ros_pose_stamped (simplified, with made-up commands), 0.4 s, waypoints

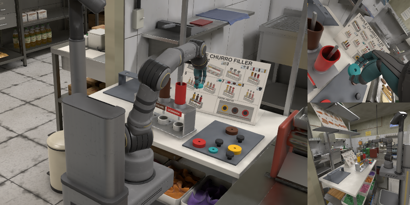R 469 -12 243, 0 0 -100, 99 16 0, 32, tips 13 16 104, 21 60 106, 6 60 105. Base. Camera -981 -808 890, 74 53 -41, 59 -81 3
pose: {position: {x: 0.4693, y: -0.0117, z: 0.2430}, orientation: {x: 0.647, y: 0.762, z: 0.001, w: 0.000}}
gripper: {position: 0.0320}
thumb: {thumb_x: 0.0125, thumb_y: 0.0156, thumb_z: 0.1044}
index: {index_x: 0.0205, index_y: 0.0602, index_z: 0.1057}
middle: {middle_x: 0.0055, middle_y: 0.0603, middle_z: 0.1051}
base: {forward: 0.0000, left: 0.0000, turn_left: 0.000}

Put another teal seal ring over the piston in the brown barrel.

pose: {position: {x: 0.4617, y: 0.1069, z: 0.3228}, orientation: {x: 0.647, y: 0.763, z: 0.001, w: -0.001}}
gripper: {position: 0.0171}
thumb: {thumb_x: 0.0133, thumb_y: 0.0240, thumb_z: 0.1026}
index: {index_x: 0.0200, index_y: 0.0563, index_z: 0.1051}
middle: {middle_x: 0.0054, middle_y: 0.0568, middle_z: 0.1042}
base: {forward: 0.0000, left: -0.0002, turn_left: 0.000}
